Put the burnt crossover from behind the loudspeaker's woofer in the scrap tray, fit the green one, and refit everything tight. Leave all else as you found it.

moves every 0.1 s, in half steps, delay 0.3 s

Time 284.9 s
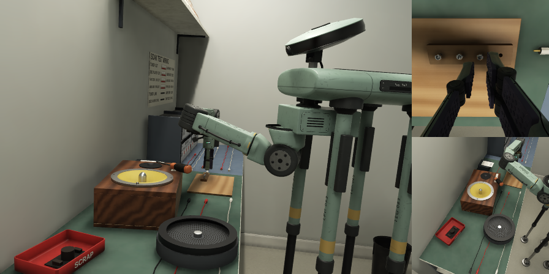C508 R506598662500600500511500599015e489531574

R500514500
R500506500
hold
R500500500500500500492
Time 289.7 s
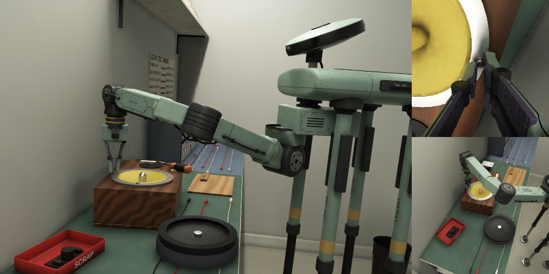C508 R426573539500600500404500473007e498524487

R500510500500508500500
R502510501500548500500
R504504499500590500500
R507502498500614500500e496526491
R507502496500618500500
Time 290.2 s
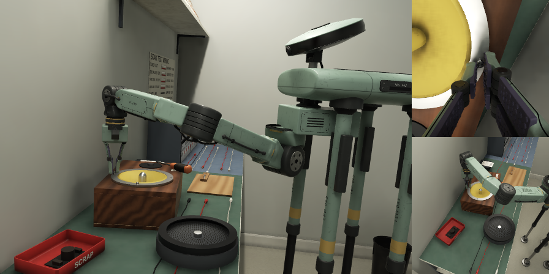C508 R426575539500600500403500475007e498525487

R505502495500620500500
R506502493498622499500
R504502493498618499500
R502502492500620500500
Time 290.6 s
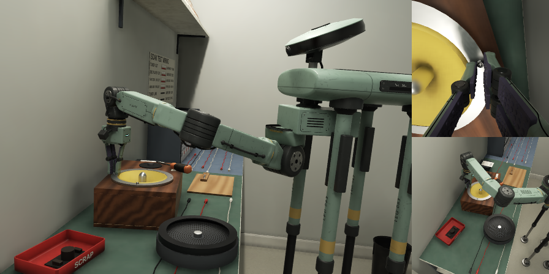C508 R427575539500600500416500554007e498530485

R500502492501620498500
R498502491498622499500e503498497
R498502493498620499500e505494497
R496502493500618500500
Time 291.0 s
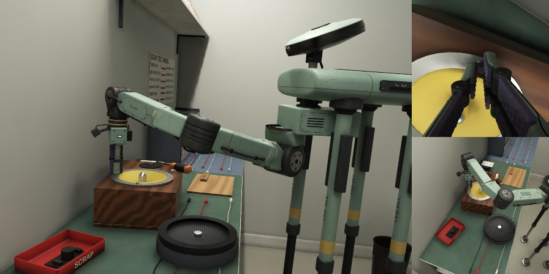C508 R428575538499600500473500596007e498532484

R495502495500620500500
R493502494500618500500e498504501
R493502496500622500500e501490502
R492502498500622500500e499494504
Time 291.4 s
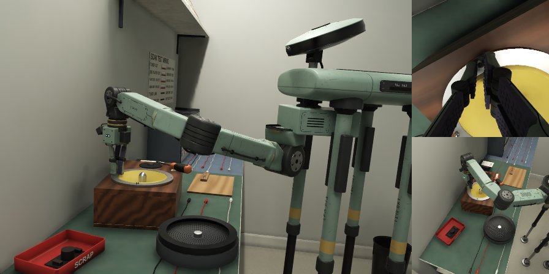C508 R427575536499600500555500584007e498533483

R492502500499620502500
R494502500499618502500
R493502502500618500500e494502507
R493502504498620499500e497488510
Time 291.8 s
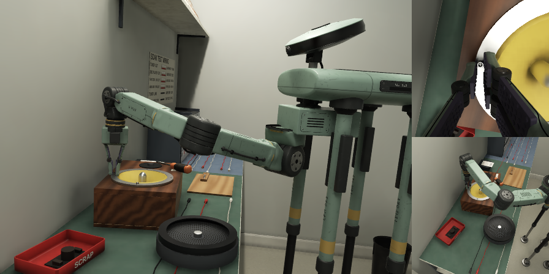C508 R426575535500600501600500504007e498533483

R495502505499618502500
R497502505500620500500
R498502506500620500500
R498500506500614500500
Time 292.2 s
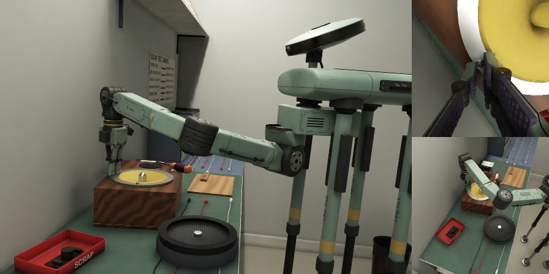C508 R425575536500600501570500428007e497533485

R501498504500574500500
R499494502
R500492500500506500500
hold
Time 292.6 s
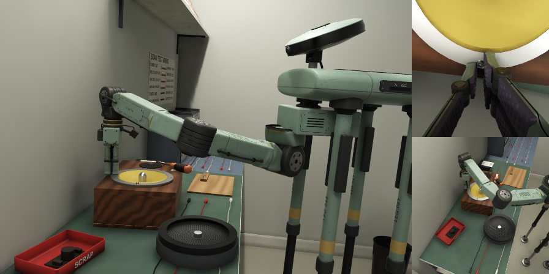C508 R424575537501600501498501400007e495535486

hold
R500498500
hold
hold
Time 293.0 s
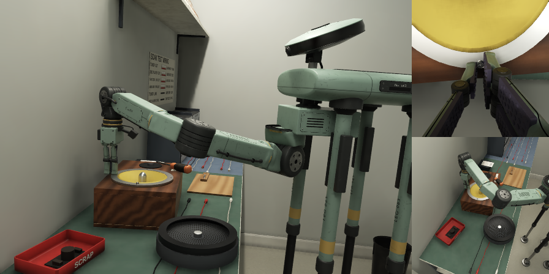C508 R424575537501600500492501400007e495535486

hold
R500500500
hold
hold
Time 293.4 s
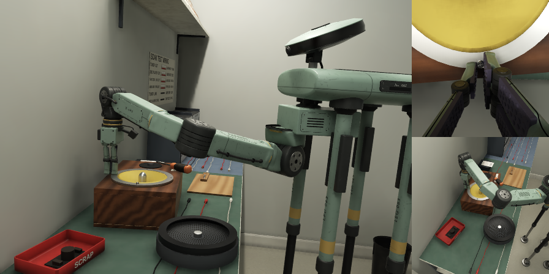C508 R424575537501600500492501400007e495535486

hold
R500500500500500500508
hold
hold
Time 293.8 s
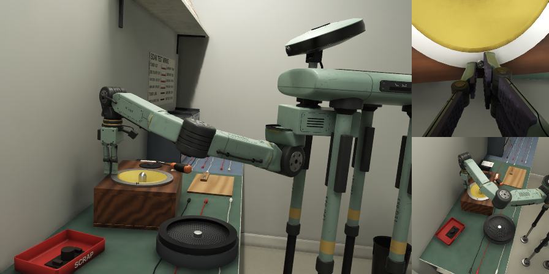C508 R424575537501600500492501400007e495535486

hold
hold
hold
R501464502500498500500e506462508
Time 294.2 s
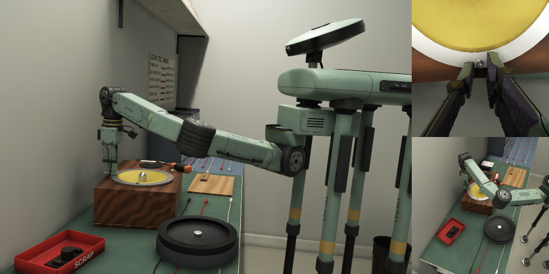C508 R424575537501600500492501400015e495535486

R509432511500490500500e510438515
R534434549500462500500e510442517
R561468587500434500500
R576494610500418500500
R581500615500412500500e494480523
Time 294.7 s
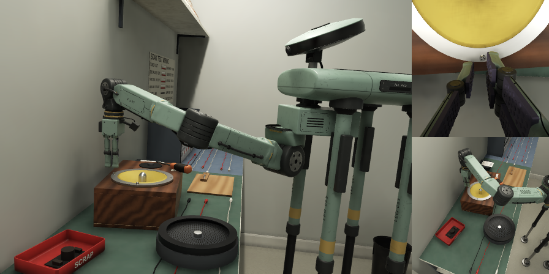C508 R427565541500600501503501400015e497526488

R582500618500410500500
R582502618501410498500
R581502615502412499500e487474548
R583502616502412501500e475496555
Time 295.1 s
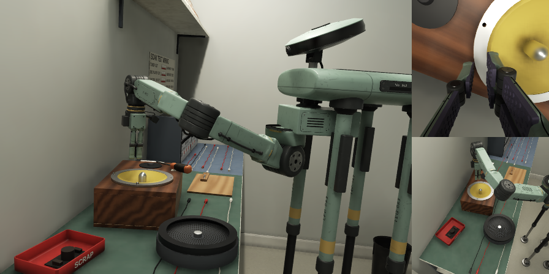C508 R443564564499600500559500419015e496521493

R579508613502414501500e469508560
R579516613502412499500e467510570
R578524610502414499500e465518576
R577530612501412498500e469514585
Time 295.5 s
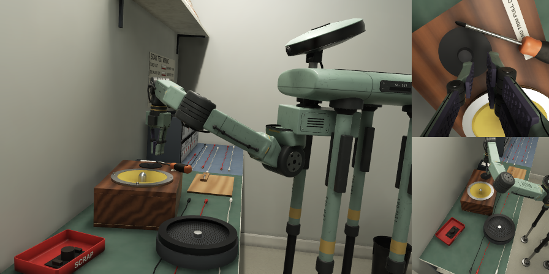C508 R459565588499600500595501468015e492518504

R574538609500416500500e472520590
R575542607502416501500e479516594
R575552605502416501500e482520597
R572556602502420501500e486528598
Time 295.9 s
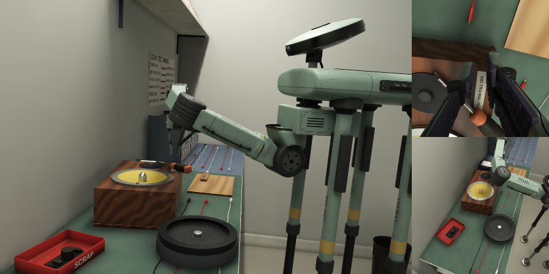C508 R475571610499600499596501528015e485521522

R573562605502420501500e493526604
R570564602502422501500
R568562599502422501500
R566558594502426501500
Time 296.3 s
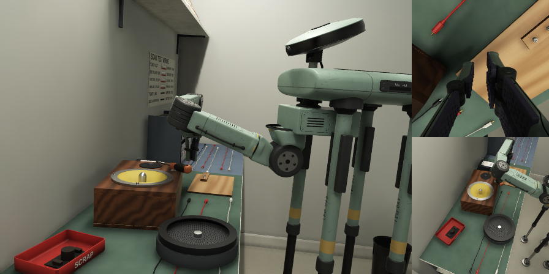C508 R488581629499600499571501571015e483524537

R552546576502440501500
R539536556502454499500
R519518530502474499500
R506506510
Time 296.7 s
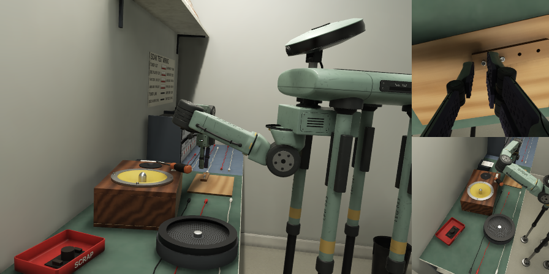C508 R503594651499600499522502598015e486527563

hold
hold
hold
R500514500
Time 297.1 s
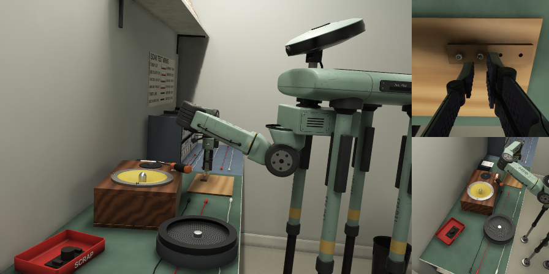C508 R505597655500600499510501599015e487528567

R500530500
R500536500
R500528500
R500514500
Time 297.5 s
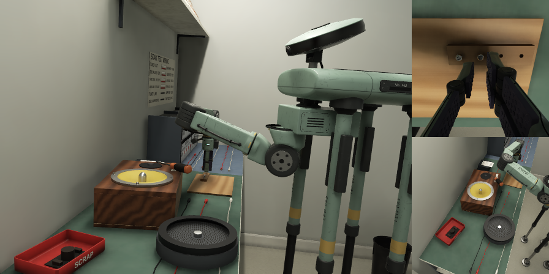C508 R505598655500600500511500599016e487528567

hold
hold
R500500500500500500492
hold
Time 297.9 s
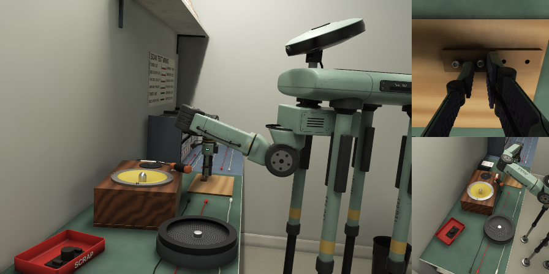C508 R505603655500600500511500599015e486531567

hold
hold
hold
hold
R500500500500500500497
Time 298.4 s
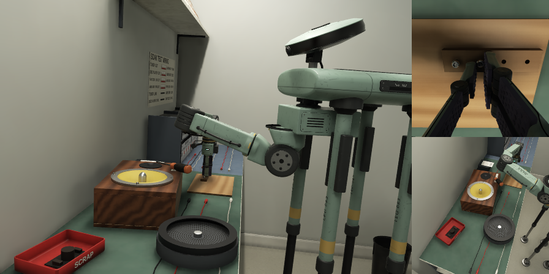C508 R505603655500600500511500599008e486531567

hold
hold
hold
hold
R500478500
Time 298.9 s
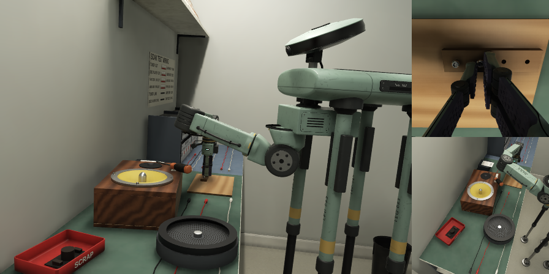C508 R505603655500600500511500599008e486531567

R499452498500498500500
R495418486499494502500
R492400469500486500500e497476466
R481408431500472500500e486480430
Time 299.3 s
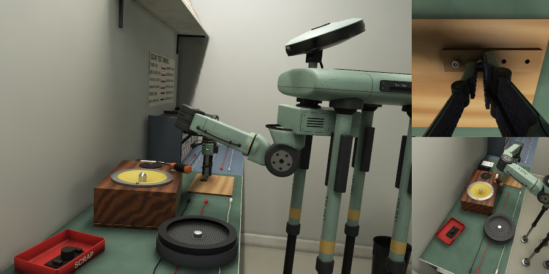C508 R505600655500600500511500599007e487529567

R470436395500458500500e476492396
R464450372498450499500e478496376
R465454370498448499500e487494370
R464456372498448499500
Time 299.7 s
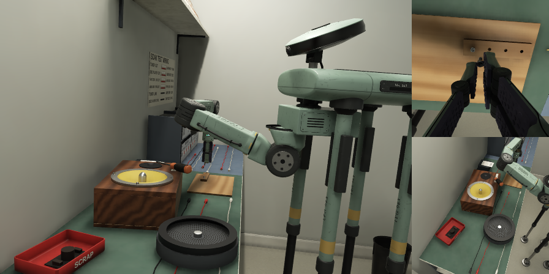C508 R503583645499600500497500600007e485524553

R465454370498448499500
R465454368499448498500
R465454370499448498500
R463458368498446499500e546484376
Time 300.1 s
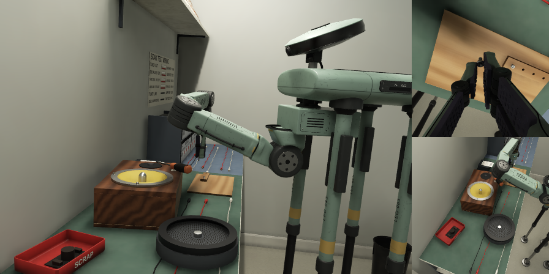C508 R496573619499600500462500592007e485520527

R465462368498448499500e553492382
R464474366498446499500e559500383
R462484363499446498500
R464496364499446498500
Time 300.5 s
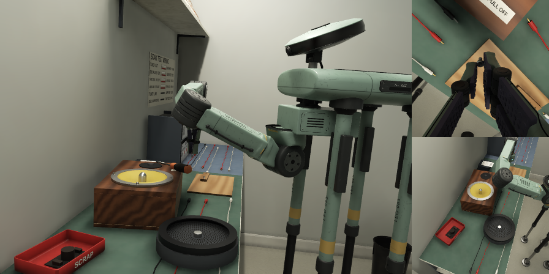C508 R489564593499600500431499572007e494517501

R462502363498444499500
R464514366498446499500
R467526377498450499500e580508426
R473532400498460499500
